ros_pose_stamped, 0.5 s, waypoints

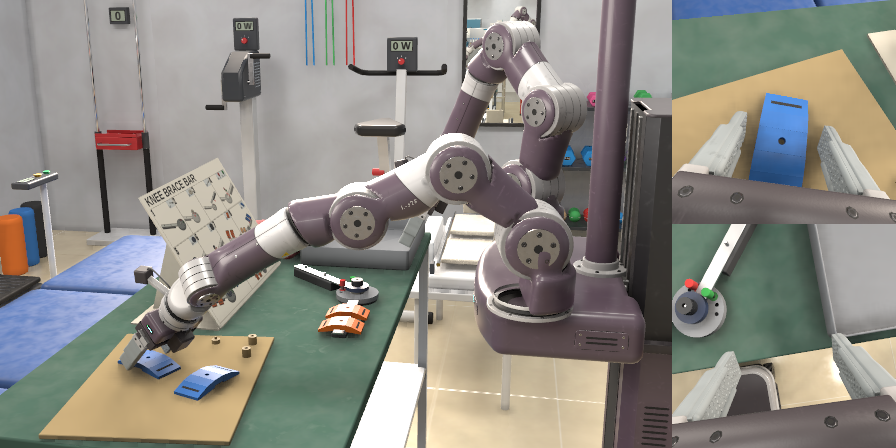R 319 -354 113, 43 -1 -90, 0 -100 0, 94. L 708 194 35, 63 -29 -72, -42 -91 0, 74. Base. Camera 89 1379 614, 22 -94 -26, -98 -22 -2
right_pose: {position: {x: 0.3194, y: -0.3536, z: 0.1133}, orientation: {x: 0.976, y: -0.002, z: 0.218, w: 0.003}}
right_gripper: {position: 0.0940}
left_pose: {position: {x: 0.7075, y: 0.1943, z: 0.0351}, orientation: {x: 0.906, y: -0.199, z: 0.365, w: 0.082}}
left_gripper: {position: 0.0738}
base: {forward: 0.0000, left: 0.0000, turn_left: 0.000}

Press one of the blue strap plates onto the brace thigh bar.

right_pose: {position: {x: 0.3193, y: -0.3535, z: 0.1134}, orientation: {x: 0.976, y: -0.002, z: 0.218, w: 0.003}}
left_pose: {position: {x: 0.7080, y: 0.1942, z: 0.0368}, orientation: {x: 0.906, y: -0.199, z: 0.365, w: 0.082}}
left_gripper: {position: 0.0408}
base: {forward: -0.0001, left: 0.0000, turn_left: 0.000}
